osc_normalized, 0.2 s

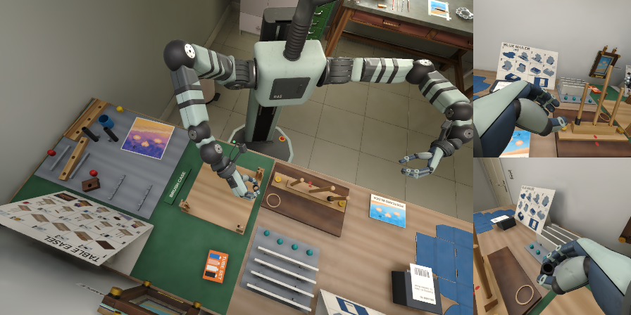R 527 -184 224, -6 74 -67, 100 0 -8, 16, tips 13 23 104, 20 51 105, 5 52 105, -8 37 46. L 500 335 260, -13 -86 -49, -99 16 -3, 20, tips 12 -23 105, 18 -55 105, 3 -55 105, -10 -56 102. Base. Camera 744 -294 962, -41 7 -91, 9 100 3

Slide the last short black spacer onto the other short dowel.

[0.015, 0.146, 0.040, 0.011, -0.005, 0.214, 0.98, 0.000, 0.000, 0.000, 0.000, 0.000, 0.000, 0.000, 0.000, 0.000, 0.000, 0.000, 0.000, 0.000, 0.000, 0.000, 0.000, 0.000, 0.000, 0.52, 0.000, 0.000, 0.000, 0.000, 0.000, 0.000, 0.000, 0.000, 0.000, 0.000, 0.000, 0.000, 0.000, 0.000, 0.000]
